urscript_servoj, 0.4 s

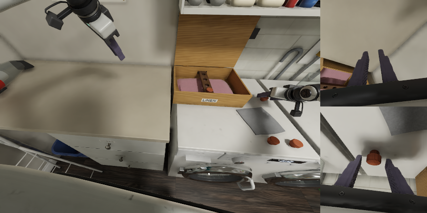R joints 89 51 -117 54 92 -25 19, 716 -523 33, 69 -11 -72, 16 99 -1, 58. L joints 115 52 -92 99 86 -85 12, 570 272 280, 50 1 -87, 49 82 29, 24. Torso joints 363. Base. Camera 146 14 479, 64 12 -76, 18 -98 0
servoj([1.5614, 0.8916, -2.0440, 0.9365, 1.6119, -0.4340, 0.3331]) # right
rq_move(140) # right
servoj([2.0047, 0.9119, -1.6119, 1.7273, 1.4947, -1.4765, 0.2154]) # left
rq_move(207) # left
set_torso([0.363])
set_base([0.000, 0.000, 0.0000])

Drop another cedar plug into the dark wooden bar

rq_move(194) # right
set_base([0.000, 0.000, 0.0003])
